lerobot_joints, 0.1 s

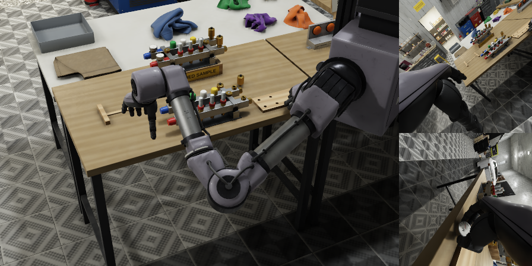R joints -3 38 71 87 -39 -115, 443 -506 22, 50 -27 -82, 46 89 0, 30, tips 15 25 124, 23 71 125, 5 71 125, -11 40 62, -27 38 57. L joints 23 63 119 80 -86 -3, 480 400 458, 0 0 -100, -82 57 0, 96, tips 15 12 123, 26 -105 124, 5 -106 125, -16 -106 122, -40 -102 103. Torso joints 704. Base. Camera -329 1270 1335, 46 -64 -61, -81 -58 -1
{"right_j1.pos": -3.2, "right_j2.pos": 37.7, "right_j3.pos": 70.7, "right_j4.pos": 86.5, "right_j5.pos": -39.3, "right_j6.pos": -115.0, "right_grip.pos": 32, "right_thumb_x.pos": 15.1, "right_thumb_y.pos": 25.5, "right_thumb_z.pos": 123.7, "right_index_x.pos": 22.6, "right_index_y.pos": 70.9, "right_index_z.pos": 125.2, "right_middle_x.pos": 5.0, "right_middle_y.pos": 70.6, "right_middle_z.pos": 124.8, "right_ring_x.pos": -11.4, "right_ring_y.pos": 40.1, "right_ring_z.pos": 62.3, "right_little_x.pos": -27.1, "right_little_y.pos": 37.7, "right_little_z.pos": 56.7, "left_j1.pos": 23.0, "left_j2.pos": 62.7, "left_j3.pos": 118.9, "left_j4.pos": 80.1, "left_j5.pos": -86.2, "left_j6.pos": -3.4, "left_grip.pos": 100, "left_thumb_x.pos": 15.0, "left_thumb_y.pos": 12.0, "left_thumb_z.pos": 123.1, "left_index_x.pos": 25.9, "left_index_y.pos": -105.4, "left_index_z.pos": 124.4, "left_middle_x.pos": 5.0, "left_middle_y.pos": -106.2, "left_middle_z.pos": 125.3, "left_ring_x.pos": -16.1, "left_ring_y.pos": -106.3, "left_ring_z.pos": 121.7, "left_little_x.pos": -39.7, "left_little_y.pos": -102.0, "left_little_z.pos": 103.2, "t1.pos": 703.5, "forward.pos": 0.0, "left.pos": 0.0, "turn_left.pos": 0.0}

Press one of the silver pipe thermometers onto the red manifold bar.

{"right_j1.pos": -3.7, "right_j2.pos": 38.1, "right_j3.pos": 71.9, "right_j4.pos": 86.1, "right_j5.pos": -39.1, "right_j6.pos": -113.9, "right_grip.pos": 16, "right_thumb_x.pos": 17.0, "right_thumb_y.pos": 44.9, "right_thumb_z.pos": 118.1, "right_index_x.pos": 21.6, "right_index_y.pos": 60.9, "right_index_z.pos": 123.1, "right_middle_x.pos": 5.0, "right_middle_y.pos": 60.7, "right_middle_z.pos": 121.8, "right_ring_x.pos": -11.4, "right_ring_y.pos": 40.0, "right_ring_z.pos": 60.2, "right_little_x.pos": -27.1, "right_little_y.pos": 37.7, "right_little_z.pos": 54.7, "left_j1.pos": 23.0, "left_j2.pos": 62.7, "left_j3.pos": 118.9, "left_j4.pos": 80.1, "left_j5.pos": -86.2, "left_j6.pos": -3.4, "left_grip.pos": 100, "left_thumb_x.pos": 15.0, "left_thumb_y.pos": 11.9, "left_thumb_z.pos": 123.1, "left_index_x.pos": 25.9, "left_index_y.pos": -105.4, "left_index_z.pos": 124.4, "left_middle_x.pos": 5.0, "left_middle_y.pos": -106.2, "left_middle_z.pos": 125.3, "left_ring_x.pos": -16.1, "left_ring_y.pos": -106.3, "left_ring_z.pos": 121.7, "left_little_x.pos": -39.7, "left_little_y.pos": -102.0, "left_little_z.pos": 103.2, "t1.pos": 703.5, "forward.pos": 0.0, "left.pos": 0.0, "turn_left.pos": 0.0}
